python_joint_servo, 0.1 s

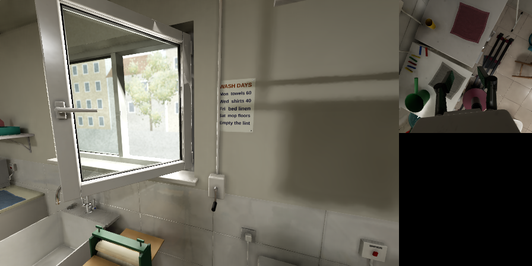R joints 34 15 117 0 70 0, 587 -377 1244, 28 -19 -94, -56 -83 0, 60. Torso joints 458. Base. Head 37 7. Camera 55 256 1696, 79 59 -13, 60 -80 0
arm.servo_j([0.596, 0.268, 2.036, -0.002, 1.223, 0.002])
arm.gripper.move(0.060)
torso.move(0.458)
base.move(0.000, 0.000, 0.000)
head.move(0.642, 0.128)

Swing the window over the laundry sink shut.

arm.servo_j([0.592, 0.268, 2.035, -0.004, 1.223, 0.006])
base.move(-0.002, 0.004, -0.002)
